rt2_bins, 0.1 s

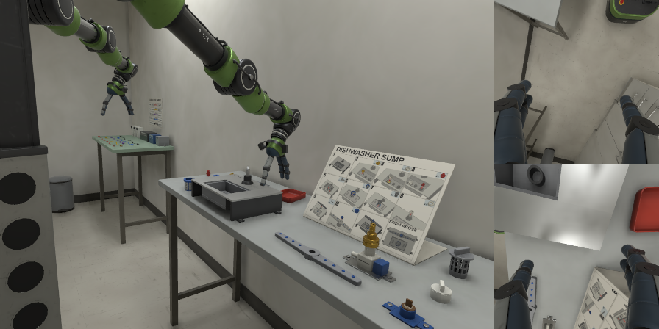R 663 -202 138, 0 0 -100, 100 0 0, 126, tips 0 -75 146, 12 74 147, -12 74 147. L 554 690 341, 1 -1 -100, -100 3 -1, 126, tips 0 75 145, 12 -74 147, -12 -74 147. Base. Camera -299 -819 413, 77 60 -19, 62 -78 4

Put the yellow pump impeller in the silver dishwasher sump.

0 128 128 128 128 128 128 0 128 128 128 128 128 128 128 128 128 141 118 120 126 123 111 0 128 128 128 128 128 128 128 128 128 128 128 128
